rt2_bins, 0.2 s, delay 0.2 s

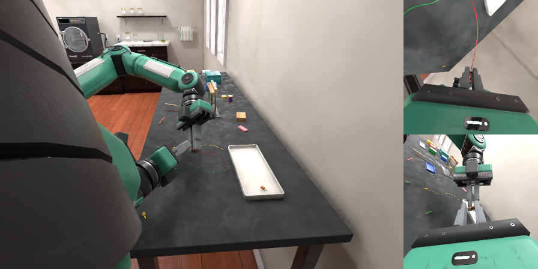R 491 140 143, 62 78 -7, 56 -38 74, 19. L 523 156 131, -6 -82 -57, 56 -50 66, 7. Camera 479 -327 436, 11 87 -48, 99 -13 -1

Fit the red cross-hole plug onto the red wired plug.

0 128 128 128 128 128 128 232 128 128 128 128 128 128 255
